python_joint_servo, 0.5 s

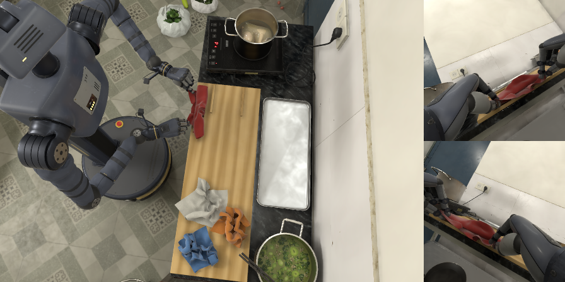R joints 4 19 -67 102 -78 -43 103, 412 72 779, 65 41 -64, 65 12 75, 0, tips 7 46 123, 18 47 124, 7 45 62, -10 43 56, -22 42 51. L joints -22 55 -33 109 62 36 -19, 405 227 784, 71 -39 -59, -59 13 -80, 0, tips 14 -40 126, 17 -51 125, 6 -45 63, -10 -43 56, -22 -42 51. Torso joints 680. Base. Camera 577 -389 2007, -4 30 -95, 99 14 1
right.servo_j([0.067, 0.336, -1.168, 1.785, -1.367, -0.754, 1.799])
right.gripper.move(0.000)
right.move_thumb(0.007, 0.046, 0.123)
right.move_index(0.018, 0.047, 0.124)
right.move_middle(0.007, 0.045, 0.062)
right.move_ring(-0.010, 0.043, 0.056)
right.move_little(-0.022, 0.042, 0.051)
left.servo_j([-0.382, 0.963, -0.582, 1.895, 1.087, 0.637, -0.331])
left.gripper.move(0.000)
left.move_thumb(0.014, -0.040, 0.126)
left.move_index(0.017, -0.051, 0.125)
left.move_middle(0.006, -0.045, 0.063)
left.move_ring(-0.010, -0.043, 0.056)
left.move_little(-0.022, -0.042, 0.051)
torso.move(0.680)
base.move(0.000, 0.000, 0.000)

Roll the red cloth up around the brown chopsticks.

right.servo_j([0.096, 0.321, -1.118, 1.904, -0.931, -0.811, 1.459])
right.move_thumb(0.017, 0.055, 0.120)
right.move_index(0.019, 0.036, 0.119)
right.move_middle(0.007, 0.045, 0.063)
right.move_little(-0.021, 0.041, 0.052)
left.servo_j([-0.378, 1.068, -0.486, 2.000, 1.285, 0.350, -0.381])
left.move_thumb(0.016, -0.056, 0.120)
left.move_index(0.019, -0.036, 0.120)
left.move_middle(0.006, -0.045, 0.062)
left.move_little(-0.022, -0.042, 0.050)
